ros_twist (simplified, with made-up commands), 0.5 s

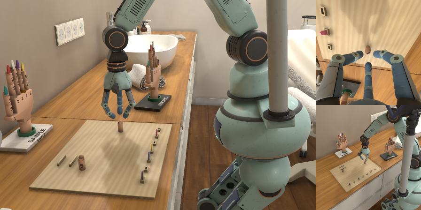R 399 154 76, 0 0 -100, 94 -35 0, 29, tips 0 -23 146, 20 11 146, -19 11 146. Base. Camera 150 1108 482, 12 -93 -36, -99 -12 -1

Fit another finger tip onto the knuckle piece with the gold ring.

twist: {linear: {x: -0.003, y: 0.003, z: -0.044}, angular: {x: 0.00, y: 0.00, z: 0.02}}
gripper: {position: 0.029}
thumb: {thumb_x: 0.000, thumb_y: 0.000, thumb_z: 0.000}
index: {index_x: 0.000, index_y: 0.000, index_z: 0.000}
middle: {middle_x: 0.000, middle_y: 0.000, middle_z: 0.000}
cmd_vel: {linear: {x: 0.000, y: 0.000}, angular: {z: 0.000}}
